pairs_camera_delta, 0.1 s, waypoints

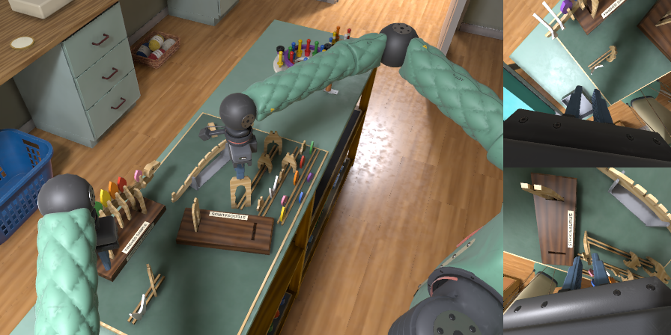R -33 9 1211, 0 68 74, -19 -72 66, 20. L -307 196 898, 0 68 73, 97 -19 17, 20. Camera 1069, 0 -68 -73

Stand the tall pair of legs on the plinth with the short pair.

R: position x=+2 y=-1 z=+0 rotation rx=+0.0 ry=+0.2 rz=+0.1 | L: position x=+0 y=+0 z=+0 rotation rx=+0.2 ry=-0.4 rz=-0.4
